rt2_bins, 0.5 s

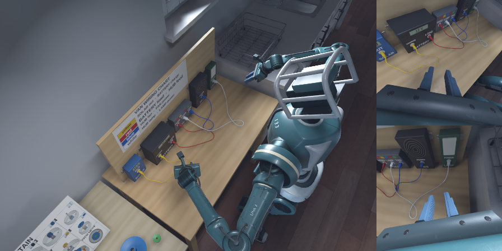R 433 -329 208, 62 17 -76, 29 -96 2, 25. L 394 324 219, 44 -51 -74, -75 -66 0, 28. Base. Camera 1 721 1314, 39 -43 -81, -81 -59 -7

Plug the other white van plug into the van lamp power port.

1 128 128 128 128 128 128 197 128 128 128 128 128 128 191 128 128 128
